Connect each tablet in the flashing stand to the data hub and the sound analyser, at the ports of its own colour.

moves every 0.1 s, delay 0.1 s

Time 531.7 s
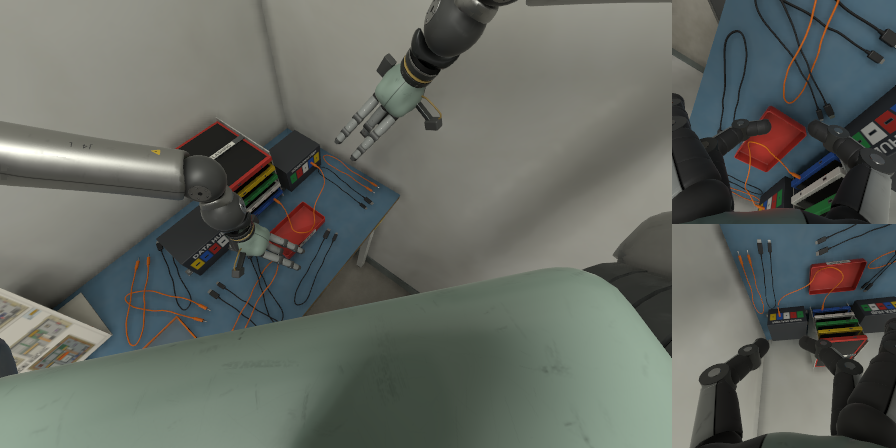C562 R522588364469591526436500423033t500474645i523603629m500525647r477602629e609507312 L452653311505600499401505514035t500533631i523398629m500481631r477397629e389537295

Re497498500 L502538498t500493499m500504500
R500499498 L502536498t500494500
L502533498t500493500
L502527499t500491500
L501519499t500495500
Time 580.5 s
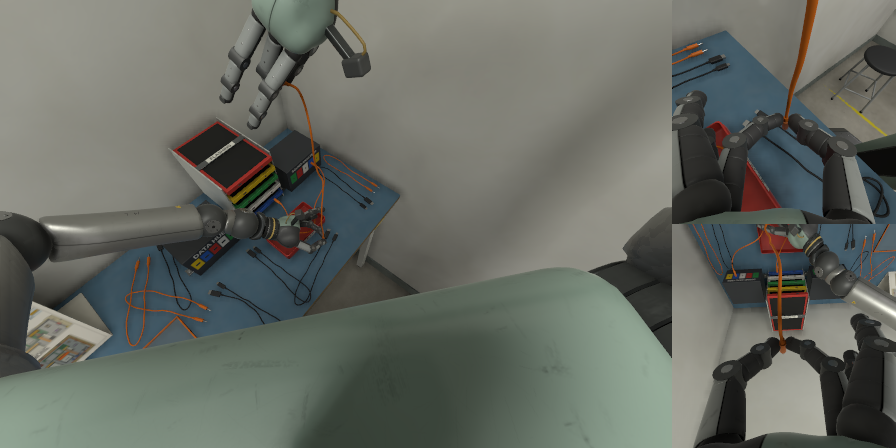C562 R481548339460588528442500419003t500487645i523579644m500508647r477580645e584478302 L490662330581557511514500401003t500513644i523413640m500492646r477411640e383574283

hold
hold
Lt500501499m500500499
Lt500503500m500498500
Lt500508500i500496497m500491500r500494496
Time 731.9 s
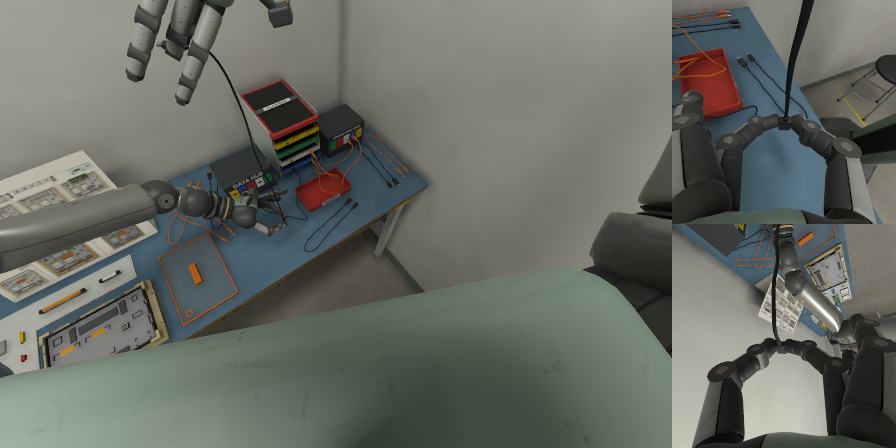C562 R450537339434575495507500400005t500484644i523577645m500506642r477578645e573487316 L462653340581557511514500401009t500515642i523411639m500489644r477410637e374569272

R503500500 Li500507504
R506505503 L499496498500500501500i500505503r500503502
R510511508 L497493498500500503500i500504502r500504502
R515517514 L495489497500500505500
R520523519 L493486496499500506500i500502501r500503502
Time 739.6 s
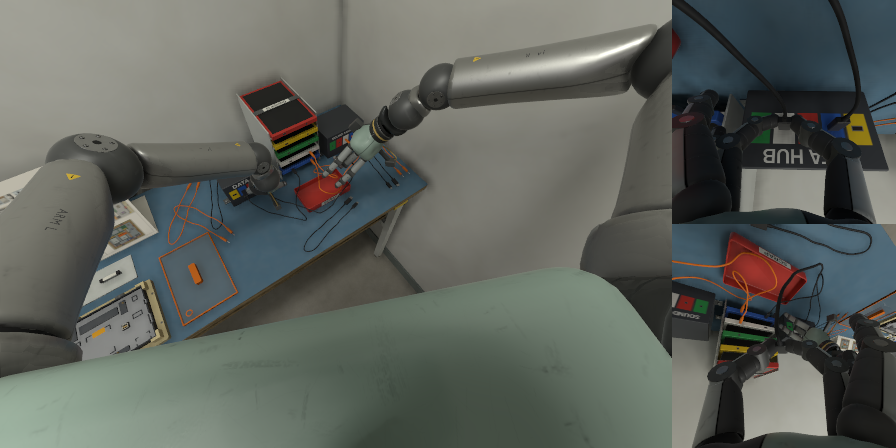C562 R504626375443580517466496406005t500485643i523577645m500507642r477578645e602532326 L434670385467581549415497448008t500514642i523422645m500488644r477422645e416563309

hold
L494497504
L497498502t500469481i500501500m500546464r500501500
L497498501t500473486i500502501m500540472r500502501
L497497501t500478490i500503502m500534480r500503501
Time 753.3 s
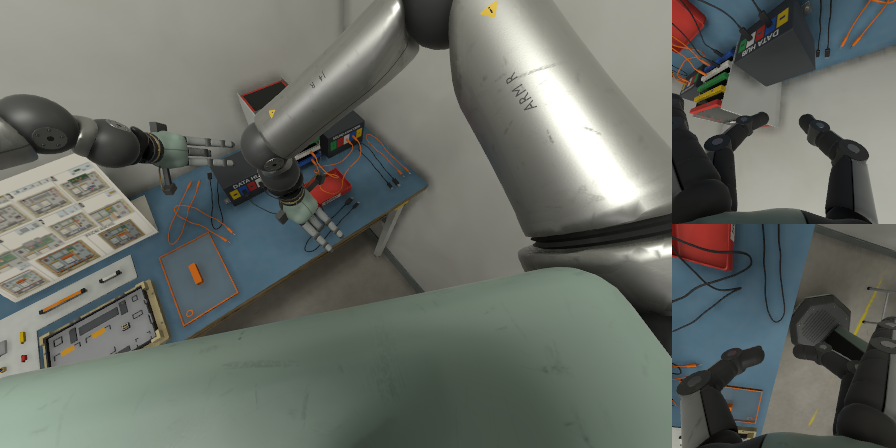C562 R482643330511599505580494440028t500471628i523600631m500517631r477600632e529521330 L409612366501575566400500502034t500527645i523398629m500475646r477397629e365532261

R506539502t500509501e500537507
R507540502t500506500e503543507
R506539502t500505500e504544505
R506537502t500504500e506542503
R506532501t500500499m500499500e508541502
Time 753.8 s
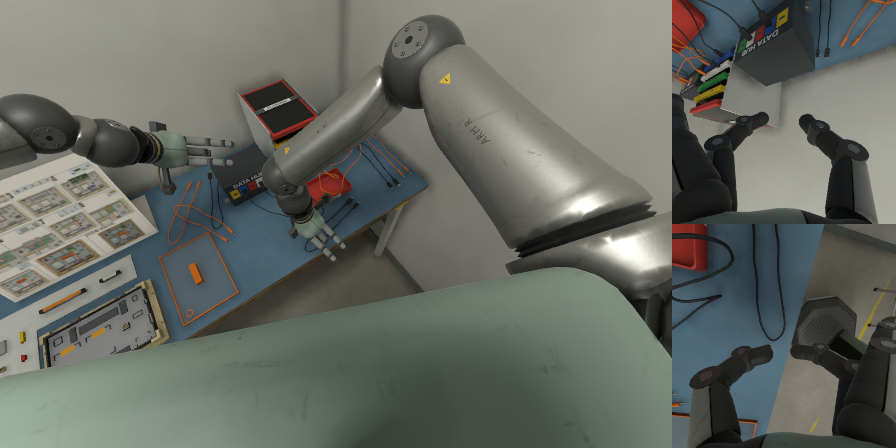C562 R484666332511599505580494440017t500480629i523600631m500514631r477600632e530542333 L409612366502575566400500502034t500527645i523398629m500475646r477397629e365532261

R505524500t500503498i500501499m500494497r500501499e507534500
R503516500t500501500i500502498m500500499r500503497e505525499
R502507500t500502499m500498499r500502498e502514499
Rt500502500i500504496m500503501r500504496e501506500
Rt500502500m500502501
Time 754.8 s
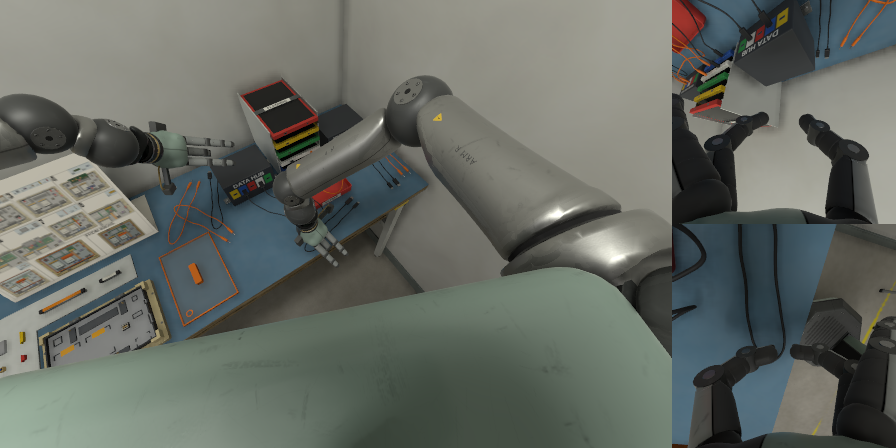C562 R486678332511599506579495440012t500484629i523600632m500514630r477599633e534557334 L409612366502575566400500502034t500527645i523398629m500475646r477397629e365532261

R503504500r500504496e503511499
R502503500e501507499
R503503500500501500500
R502503500r500501499
R503504500
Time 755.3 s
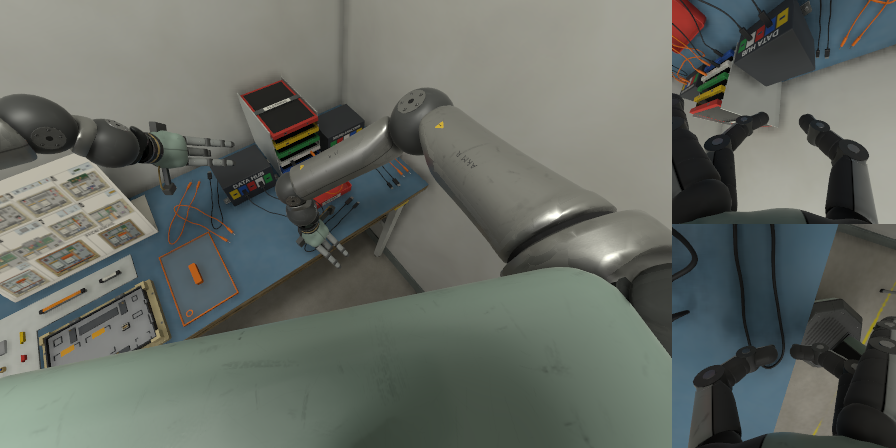C562 R487680333511599505579495439012t500484629i523600632m500514630r477602629e536562334 L409612366502575566400500502034t500527645i523398629m500475646r477397629e365532261

R502504500
R501503499
R501504499
R501504499
R501503499
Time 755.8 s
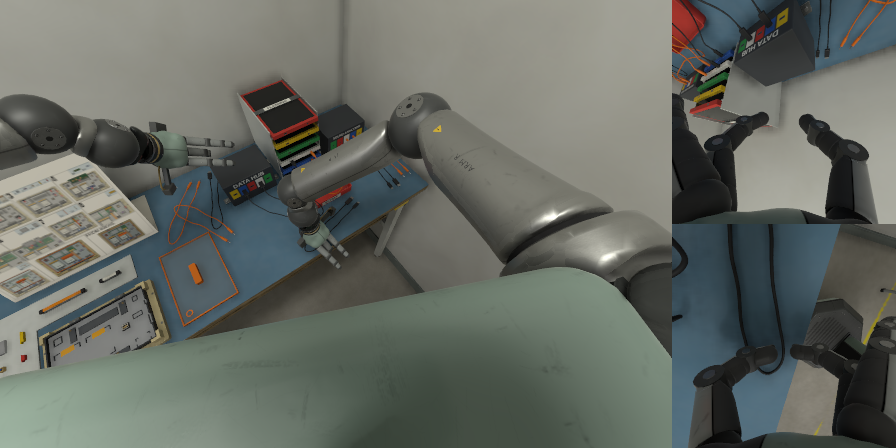C562 R487683333511599505579494439012t500484629i523600632m500514630r477603629e536564333 L409612366502575566400500502034t500527645i523398629m500475646r477397629e365532261

R501503500
R501504500
R501504499
R501504499
R501504499
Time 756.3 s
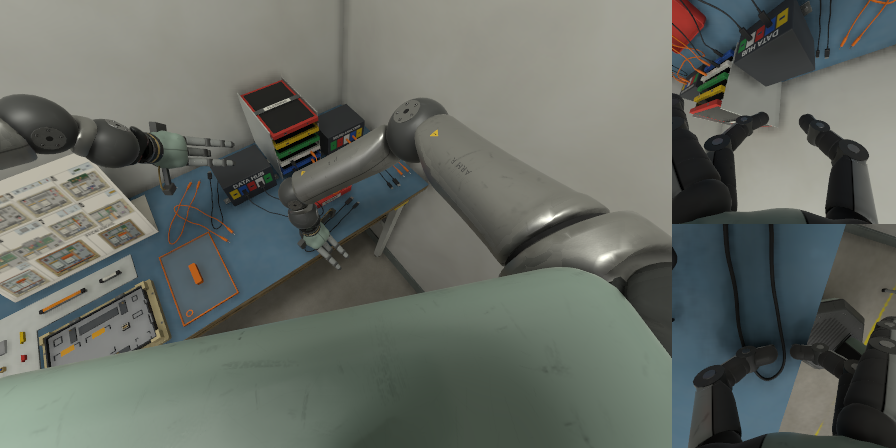C562 R487685333511599505579494439012t500484629i523600632m500514630r477603629e535565333 L409612366502575566400500502034t500527645i523398629m500475646r477397629e365532261

R501499499
hold
Rt500499501
hold
R502499499
hold
Rt500501501i500503497m500499501
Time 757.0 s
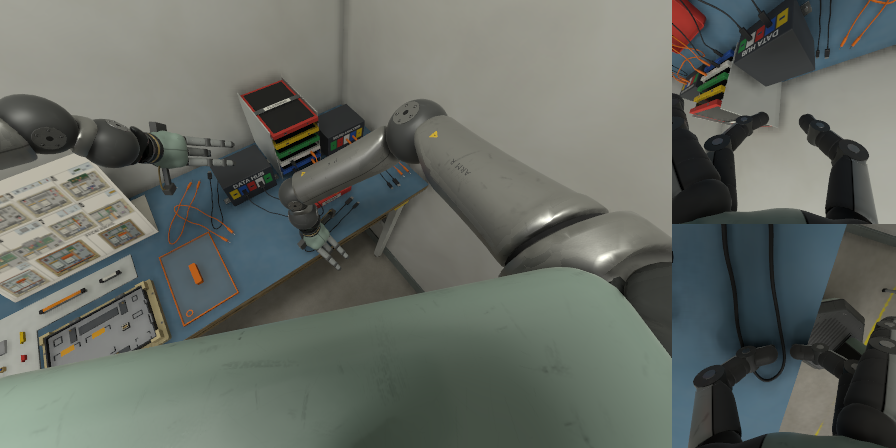C562 R487686333511599505579495439012t500484629i523600632m500514630r477603629e535566333 L409612366502575566400500502034t500527645i523398629m500475646r477397629e365532261

Rt500504500m500496500
Rt500505500m500495500
Rm500495500
Rt500504500m500495500
Rt500504500m500495500
Rm500495500
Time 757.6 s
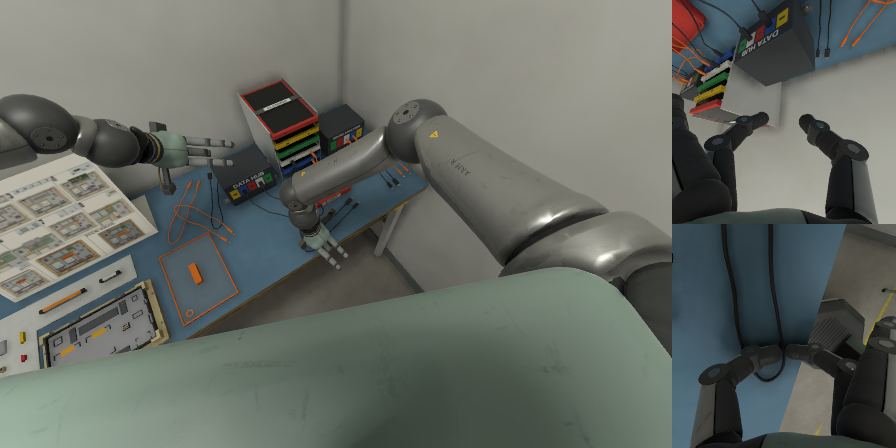C562 R487686333511599505579495439002t500489629i523599632m500509631r477603629e535566333 L409612366502575566400500502034t500527645i523398629m500475646r477397629e365532261

R501500499t500504500m500497500
Rt500504500m500495500
Rt500504500m500494500
Rt500501499m500498498
Rt500503497i500502498m500494496r500498502
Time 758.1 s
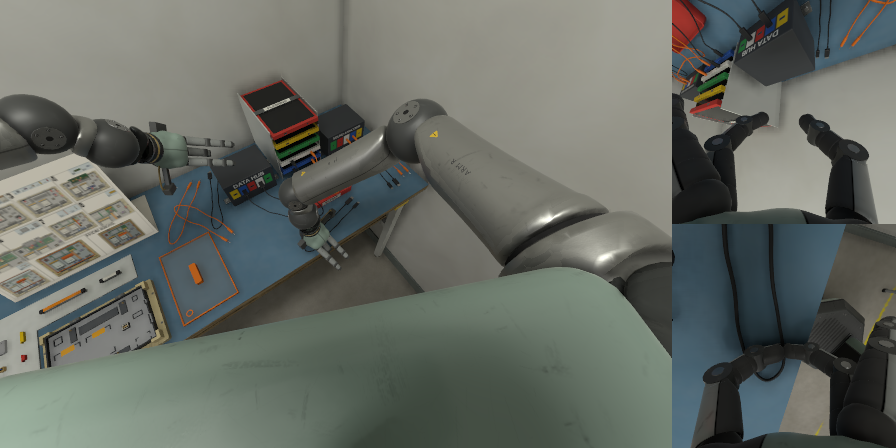C562 R487685333511599505579495439000t500492630i523599632m500506632r477603629e535566333 L409612366502575566400500502034t500527645i523398629m500475646r477397629e365532261

R501497499t500506496i500499501m500491494r500495504
R501492499i500496504m500489494r500494505
R501488499i500494505r500494505
R501486499t500505497i500494505m500492495r500494505
R501480499t500504498i500495503m500494497r500494505
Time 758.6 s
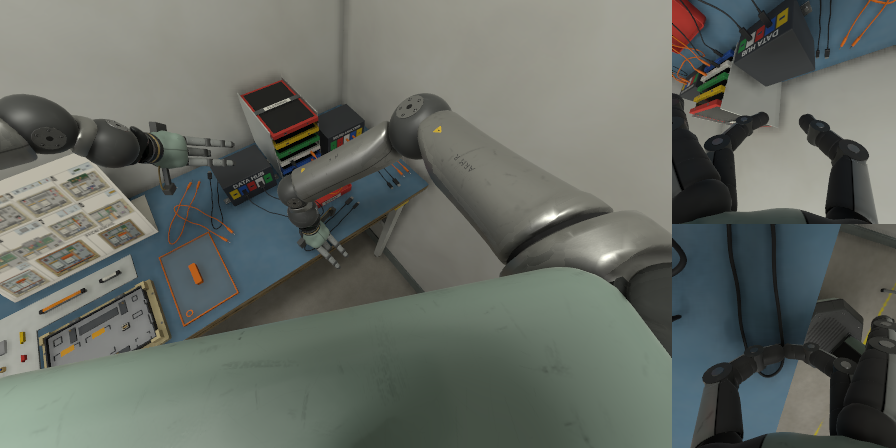C562 R487682333511599505579495439000t500491630i523594636m500506632r477597634e536564333 L409612366502575566400500502034t500527645i523398629m500475646r477397629e365532261

R501473499i500499501r500493505
R501467499500501500500i500502498
R501462499500503501500r500498501
R500458499501507503500i500505497r500498501
R500456500502513505500m500494496
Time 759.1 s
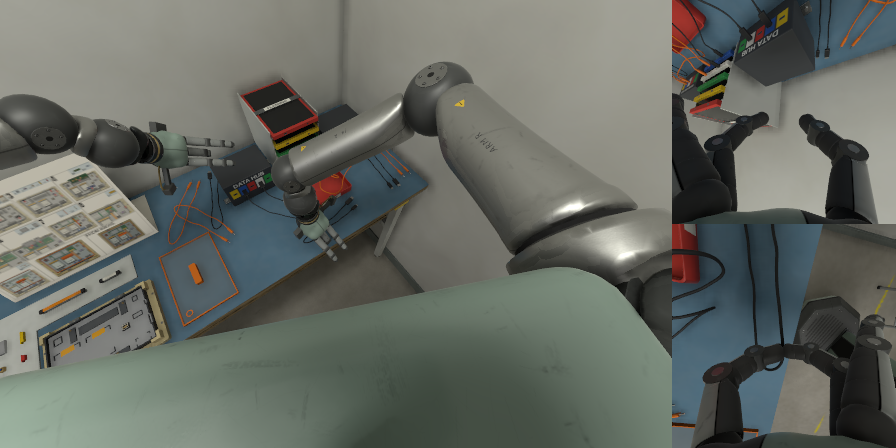C562 R487665333510599506577496436000t500491630i523589640m500506632r477590639e540554336 L409612366502575566400500502034t500527645i523398629m500475646r477397629e365532261

R499454499502520508500t500504497i500504497m500493495r500497502
R497451499503527511500t500505497i500500499m500492495r500496502e529477504
R497451500502531513500t500505496i500496502m500491494r500495503e530479502
R497450500501532514500t500506496i500494504m500490494r500495503e533481501
R497451499499532514500i500493504m500490493r500494503e530485499
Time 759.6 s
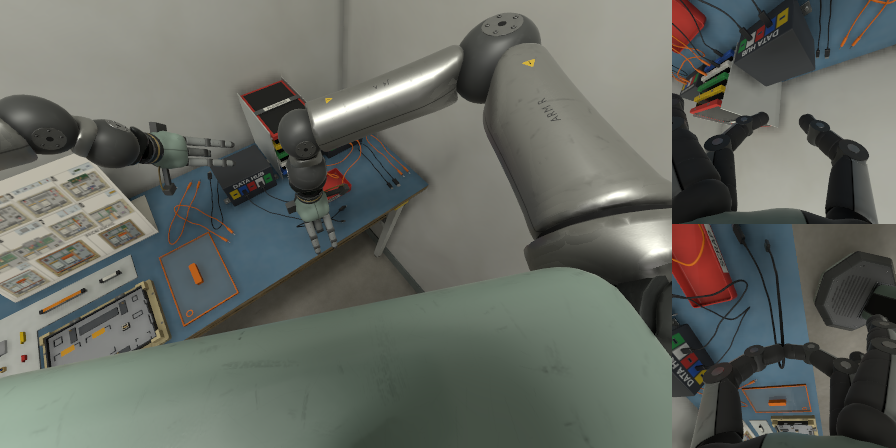C562 R485639334494599509539511409000t500492630i523590638m500506632r477585642e554541338 L409612366502575566400500502034t500527645i523398629m500475646r477397629e365532261

R496449500498533515500i500493504e529479497
R497451499496532515500i500494503e526472494
R496451500495531515500i500494503r500497501e525475493
R490457501494528514500i500494503e517486495
R483466504495522511500 L502499498500499499500
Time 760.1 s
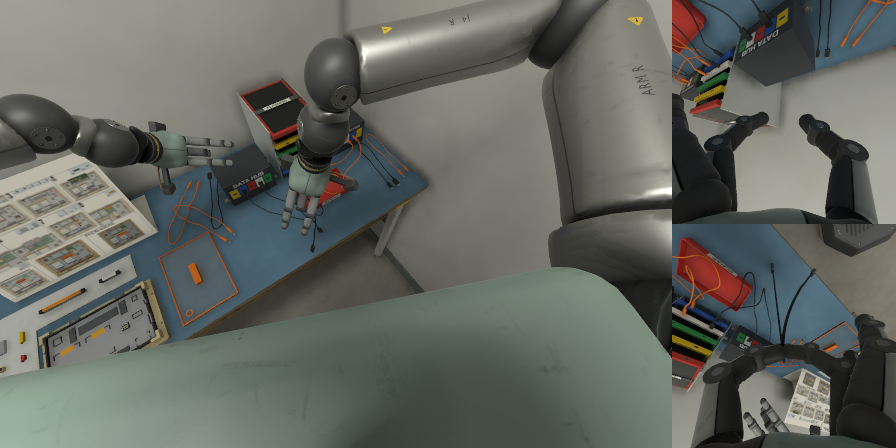C562 R481611334473595513477507403000t500492630i523581643m500506632r477579645e570528337 L408612366502575566400500502034t500527645i523398629m500475646r477397629e365532261

R483480505497513507500 L510505489499492488500
R488493504m500491494 L519512478498484475500
R494498501t500504497m500493496 L524515470497478468500
R498499499500500500500i500504498m500494496r500504498 L527515467495476465500
Ri500506497r500507497 L529515466493476464500e493515482
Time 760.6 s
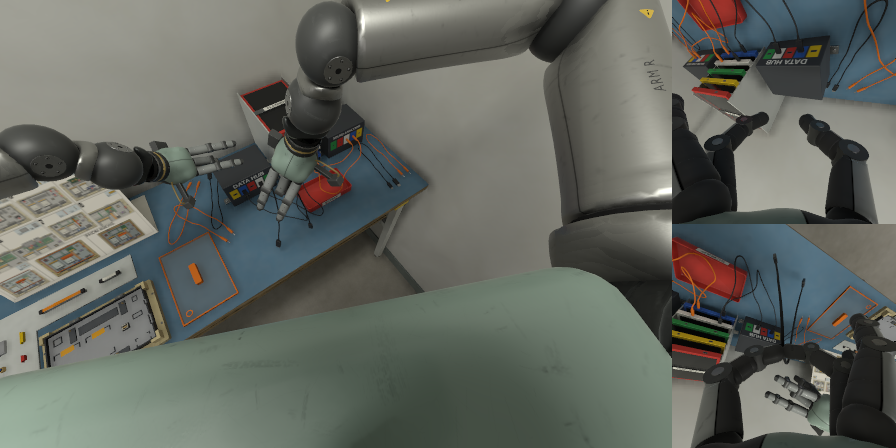C562 R474604336467594514461500408000t500491630i523578645m500506632r477578645e570526336 L417618356513575565410537476034t500527645i523398629m500475646r477397629e362538255

Ri500507496r500508496 L529517466491477463500e493514482
Ri500506497r500506497 L529517467489477463500
Rr500504498 L528517468487477464500
Ri500503498 L528517468486478465500
Rr500502499 L528517467484478465500
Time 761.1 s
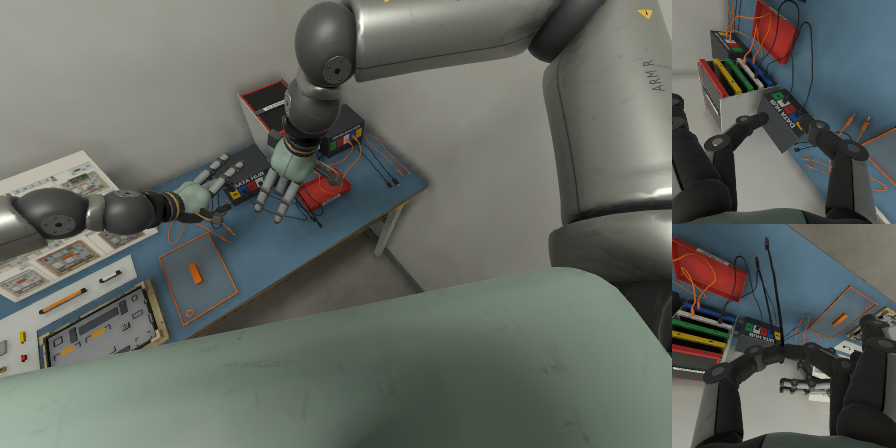C562 R474605336467594514461500408000t500492630i523587641m500506632r477587641e569526336 L433627339535570562471571436034t500527645i523398629m500475646r477397629e359546244

R502499499 L528516467482478466500
L529517467481479467500
Ri500501500 L529518467478480467500e501511498
L529517469477482468500e502510503
L532519476479484471500
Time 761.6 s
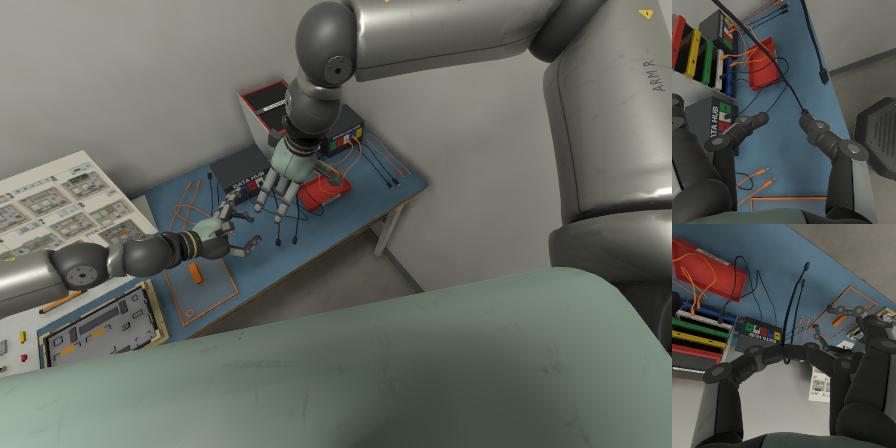C562 R474605337467594514461500408000t500492630i523588640m500506632r477588640e569526337 L449636321555563555541538417034t500527645i523398629m500475646r477397629e358553239

L534521486482486477500
L533521498487491485500
L529518508494496492500
L523513510498499497500
L516508509
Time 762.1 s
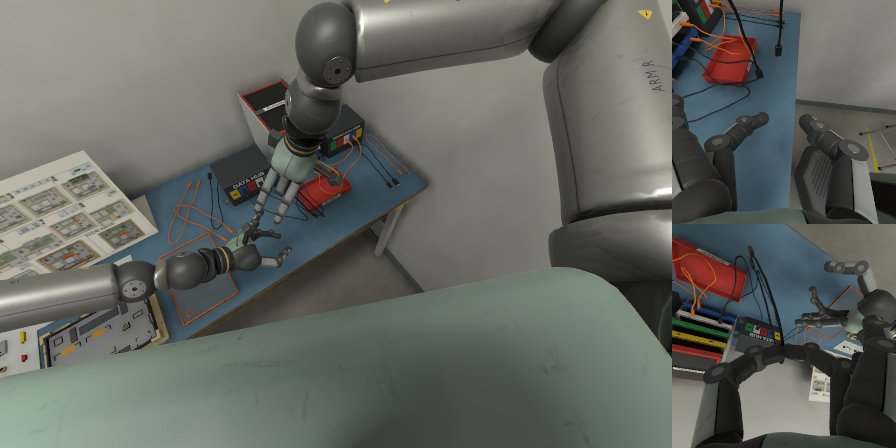C562 R474605337467594514461500408000t500492630i523588640m500506632r477588640e569526336 L466647319564557551562500421034t500527645i523398629m500475646r477397629e362563250

L508503504500500500500e506503514
hold
L501499499
hold
hold
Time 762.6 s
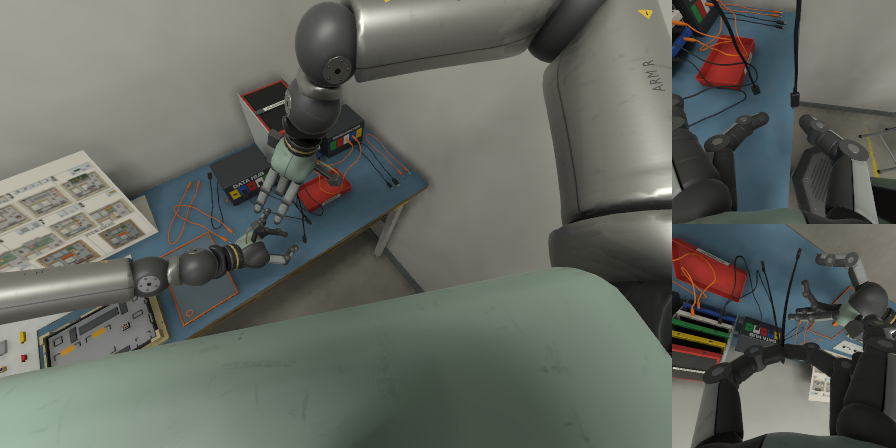C562 R474605336467594514461500408000t500492630i523588640m500506632r477588640e569526336 L469649321565557551562500422034t500527645i523398629m500475646r477397629e365566256

hold
hold
hold
hold
hold
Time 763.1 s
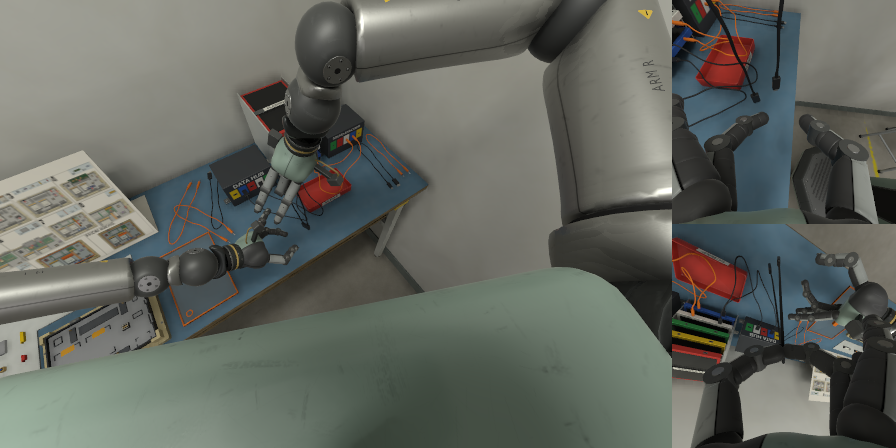C562 R474605336467594514461500408000t500492630i523588640m500506632r477588640e569526336 L469649321564557551562500421034t500527645i523398629m500475646r477397629e365566256

hold
hold
hold
hold
hold
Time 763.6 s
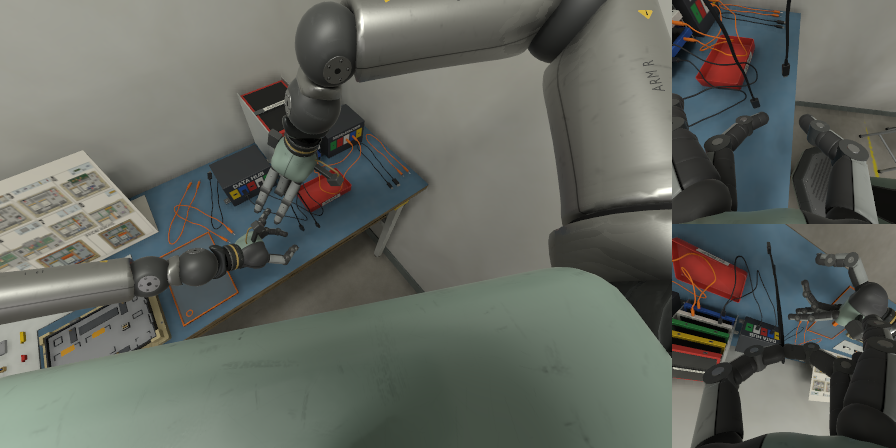C562 R474605336467594514461500408000t500492630i523588640m500506632r477588640e569526336 L468649321564557551562500421034t500527645i523398629m500475646r477397629e365566256

hold
hold
hold
hold
hold
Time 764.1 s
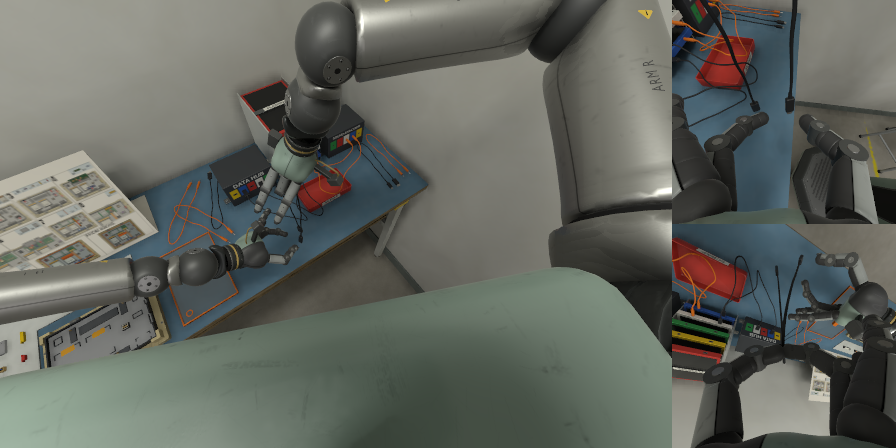C562 R474605336467594514461500408000t500492630i523588640m500506632r477588640e569526336 L468649321564557551562500421034t500527645i523398629m500475646r477397629e365566256

hold
hold
hold
hold
hold
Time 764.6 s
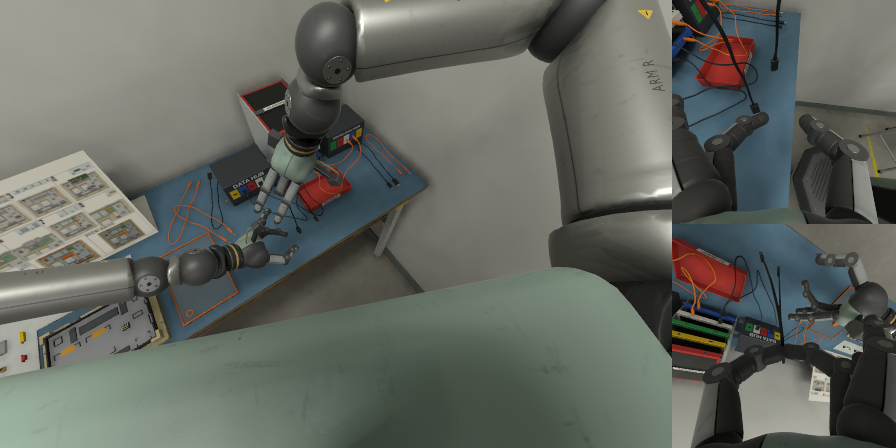C562 R474605336467594514461500408000t500492630i523588640m500506632r477588640e569526336 L468649321564557551562500421034t500527645i523398629m500475646r477397629e365566256

hold
hold
hold
hold
hold
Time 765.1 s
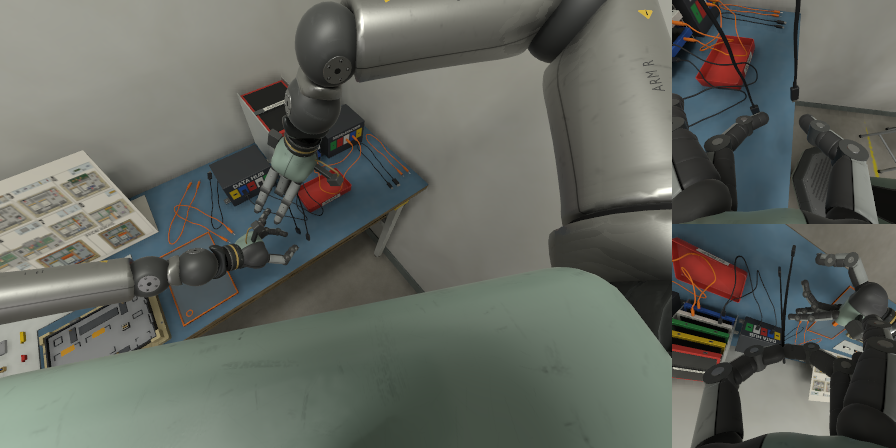C562 R474605336467594514461500408000t500492630i523588640m500506632r477588640e569526336 L468649321564557551562500421034t500527645i523398629m500475646r477397629e365566256

hold
hold
hold
hold
hold
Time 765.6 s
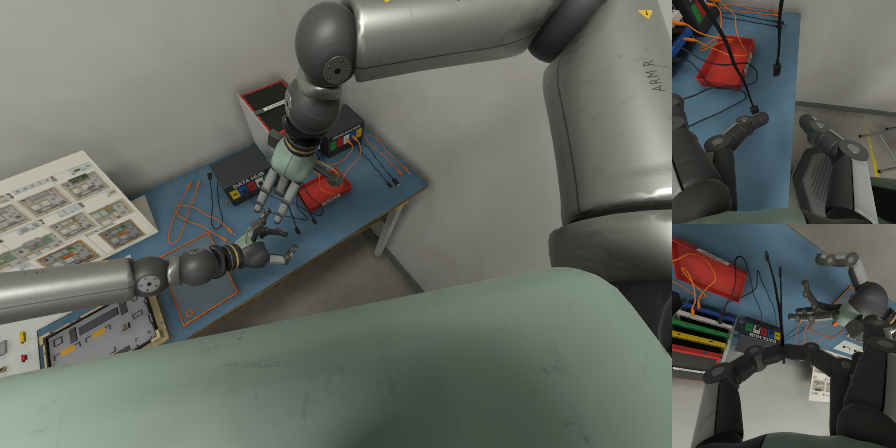C562 R474605336467594514461500408000t500492630i523588640m500506632r477588640e569526336 L468649321564557551562500421034t500527645i523398629m500475646r477397629e365566256

hold
hold
hold
hold
hold
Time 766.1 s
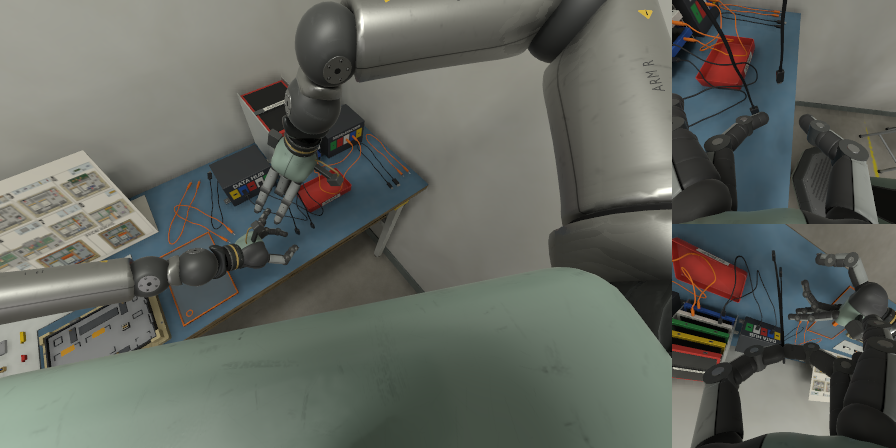C562 R474605336467594514461500408000t500492630i523588640m500506632r477588640e569526336 L468649321564557551562500421034t500527645i523398629m500475646r477397629e365566256

hold
hold
hold
hold
hold
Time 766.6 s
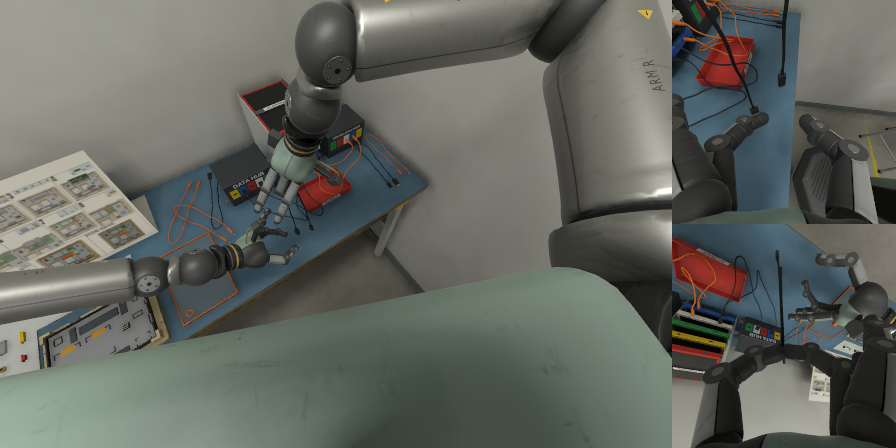C562 R474605336467594514461500408000t500492630i523588640m500506632r477588640e569526336 L468649321564557551562500421034t500527645i523398629m500475646r477397629e365566256

hold
hold
hold
hold
hold
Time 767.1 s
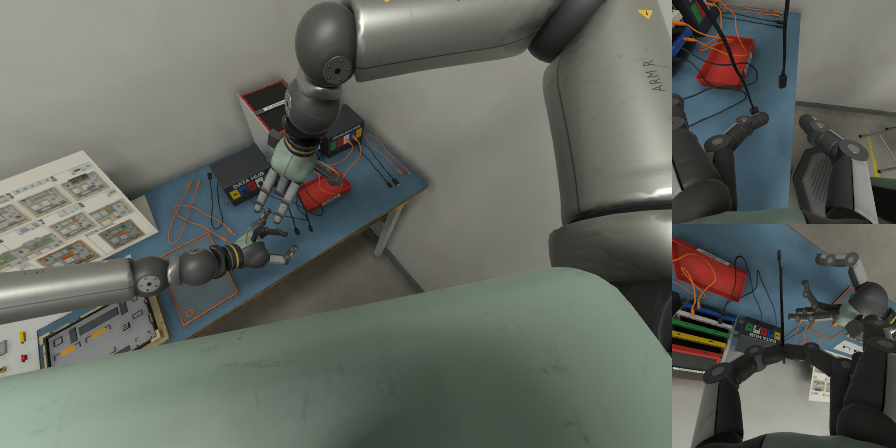C562 R474605336467594514461500408000t500492630i523588640m500506632r477588640e569526336 L468649321564557551562500421034t500527645i523398629m500475646r477397629e365566256

hold
hold
R501499499500501500500 L504501499500495500500
L508503500500490501500
R501498498500502500500 L514504501500486501500
R502498498501503500500 L519505503500482500500
